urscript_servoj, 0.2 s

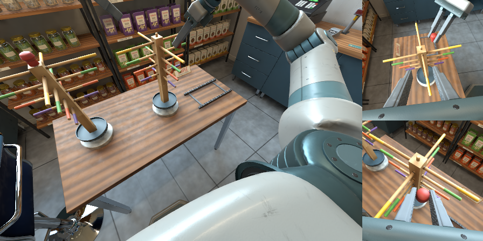R joints 86 61 -57 106 -90 82 9, 661 -325 1176, 49 35 -80, 58 -81 0, 31. L joints 94 2 -42 61 -94 97 -24, 704 -117 1291, 7 -64 -77, -99 -10 0, 50. Torso joints 704. Base. Camera 122 -40 1423, 54 -30 -79, -49 -87 0
servoj([1.5038, 1.0687, -1.0016, 1.8497, -1.5648, 1.4273, 0.1597]) # right
rq_move(193) # right
servoj([1.6395, 0.0291, -0.7315, 1.0584, -1.6405, 1.6982, -0.4219]) # left
rq_move(155) # left
set_torso([0.704])
set_base([0.000, 0.000, 0.0000])

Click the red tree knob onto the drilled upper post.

servoj([1.6276, 0.9308, -1.0218, 1.7247, -1.5707, 1.5100, 0.1870]) # right
rq_move(255) # right
servoj([1.6439, 0.0276, -0.7304, 1.0529, -1.6392, 1.7001, -0.4229]) # left
set_torso([0.702])
set_base([0.000, 0.000, 0.0001])
